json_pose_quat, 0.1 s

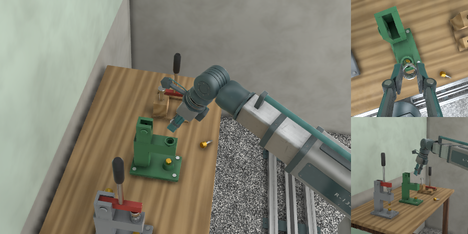R 631 -328 238, 37 -12 -92, -30 -95 0, 23. Camera 570 428 1127, 5 -66 -75, -99 -15 6
{"arm": {"position": [0.631, -0.328, 0.238], "rotation": [0.033, 0.968, -0.151, 0.198], "gripper": 0.023}}

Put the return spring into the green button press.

{"arm": {"position": [0.632, -0.324, 0.210], "rotation": [0.032, 0.968, -0.158, 0.194], "gripper": 0.017}}
